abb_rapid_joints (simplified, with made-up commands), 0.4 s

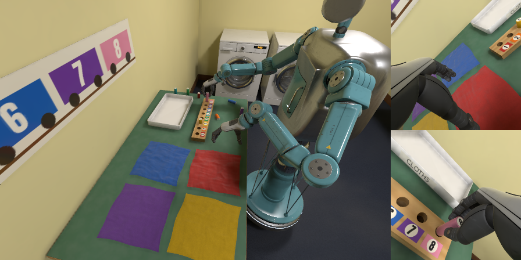R joints 34 33 -32 75 27 -52 22, 577 -315 83, 3 -1 -100, 100 0 3, 16, tips 15 32 124, 22 62 125, 4 63 125. L joints 22 54 -38 133 25 -82 55, 402 242 193, 0 0 -100, -100 0 0, 96, tips 15 12 123, 21 -106 124, 4 -106 125. Torso joints 397. Base. Camera 421 899 818, 15 -74 -66, -98 -20 1
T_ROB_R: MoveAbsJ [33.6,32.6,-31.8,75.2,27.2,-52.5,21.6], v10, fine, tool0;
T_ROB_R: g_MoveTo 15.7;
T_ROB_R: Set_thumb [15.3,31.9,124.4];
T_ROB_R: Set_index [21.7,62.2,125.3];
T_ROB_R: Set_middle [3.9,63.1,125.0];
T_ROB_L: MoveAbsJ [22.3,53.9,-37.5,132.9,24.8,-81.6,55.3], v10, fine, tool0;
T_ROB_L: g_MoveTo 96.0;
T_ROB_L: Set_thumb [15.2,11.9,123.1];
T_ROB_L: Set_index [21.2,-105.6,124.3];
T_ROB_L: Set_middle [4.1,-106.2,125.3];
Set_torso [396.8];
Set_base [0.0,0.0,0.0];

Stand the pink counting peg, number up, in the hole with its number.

T_ROB_R: MoveAbsJ [33.3,32.0,-32.0,73.5,26.9,-50.8,21.2], v30, fine, tool0;
T_ROB_R: g_MoveTo 1.0;
T_ROB_R: Set_thumb [15.4,36.8,123.3];
T_ROB_R: Set_index [20.7,59.1,124.1];
T_ROB_R: Set_middle [4.1,61.9,124.9];
Set_base [0.0,0.2,0.0];
